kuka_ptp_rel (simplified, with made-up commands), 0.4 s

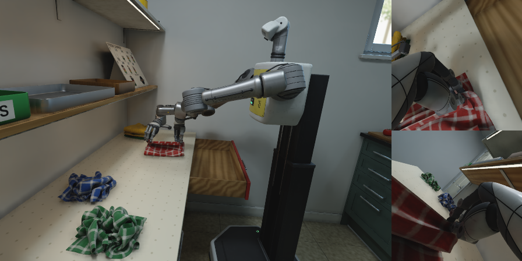R joints 35 42 -24 61 127 -68 -99, 689 -265 875, 28 58 -76, 8 78 62, 0, tips 19 51 132, 29 60 136, 6 59 135, -12 53 132. L joints 78 0 -91 80 68 -50 18, 492 -271 872, -2 22 -98, -12 97 22, 0, tips 18 -47 133, 25 -59 135, 5 -59 135, -11 -53 131. Torso joints 800. Base. Camera 514 1059 1313, -8 -96 -26, -100 7 7

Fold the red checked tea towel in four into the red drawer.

R: PTP_REL {A1 0.06, A2 1.81, A3 -3.17, A4 8.29, A5 0.54, A6 5.44, A7 5.19}
R: SET_thumb({thumb_x 1.1, thumb_y 0.6, thumb_z 0.1})
L: PTP_REL {A1 0.56, A2 5.81, A3 1.42, A4 8.42, A5 -1.03, A6 -0.89, A7 1.77}
